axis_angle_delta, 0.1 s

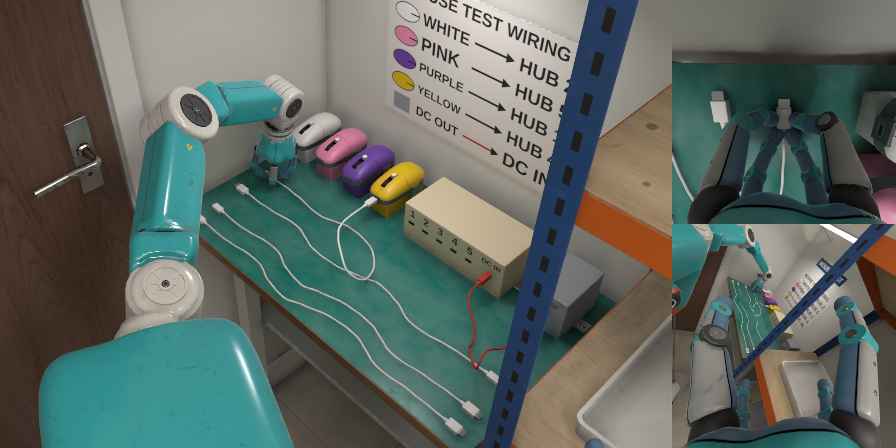R 338 -196 379, 20 97 -15, 97 -21 -9, 126, tips 0 -73 123, 72 0 123, 0 72 123, -72 0 123. L 352 772 14, -7 18 -98, 38 91 14, 12, tips 0 16 122, 17 0 123, 0 -9 123, -10 0 123. Base. Camera 31 -413 1011, 26 68 -68, 93 -37 0

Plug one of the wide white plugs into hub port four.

right position: 0.0 0.1 0.0
left position: -0.1 0.1 0.2; rotation: 0.64 0.10 -0.76 0.4; gripper: 0.0; thumb: 0.0 -0.5 -0.2; index: -0.9 0.0 -0.4; middle: 0.0 0.8 -0.5; ring: 1.0 0.0 -0.5
base: 0.0 0.0 0.0
